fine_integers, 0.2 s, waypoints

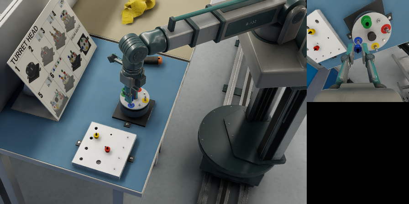R 610 251 924, 0 0 -100, -74 -68 0, 17. Camera 725 1187 2065, -13 -62 -78, -99 12 7
61036,25074,92384,-28752,12626,40,1669

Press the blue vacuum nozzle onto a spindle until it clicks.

61006,25047,92244,-28676,12779,34,0
